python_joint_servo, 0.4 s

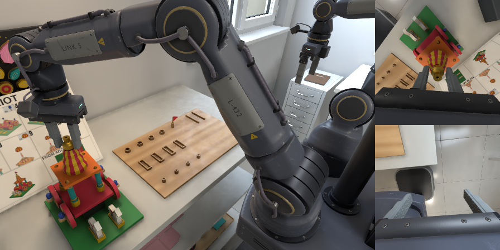R joints -5 -20 -10 121 -24 78 0, 251 -319 263, 0 0 -100, 0 -100 0, 110. L joints 4 30 -30 67 -4 77 102, 494 459 230, -1 0 -100, 76 65 0, 36. Torso joints 485. Base. Camera -23 580 600, 57 -59 -57, -71 -71 3
right.servo_j([-0.086, -0.353, -0.180, 2.115, -0.420, 1.357, 0.001])
right.gripper.move(0.110)
left.servo_j([0.071, 0.520, -0.518, 1.173, -0.062, 1.336, 1.785])
left.gripper.move(0.036)
torso.move(0.485)
base.move(0.000, 0.000, 0.000)

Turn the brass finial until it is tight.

right.servo_j([-0.086, -0.354, -0.180, 2.115, -0.420, 1.357, 0.001])
left.servo_j([0.003, 0.542, -0.640, 1.176, 0.008, 1.331, 2.333])
